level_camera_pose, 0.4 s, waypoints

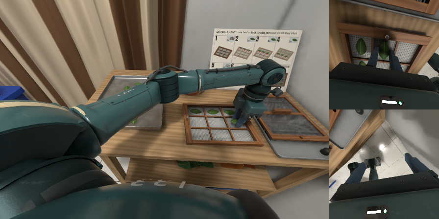R 511 277 58, 0 100 0, 85 0 -53, 110. L 295 380 331, 0 100 0, -11 0 -99, 30. Base. Head 32 44. Camera 406, 0 70 72, 100 0 0
R628569264500600500585500447110 L574595333500600500489500401030 B500500500 E500500

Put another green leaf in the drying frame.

L574597333500600500489500401035 E499500
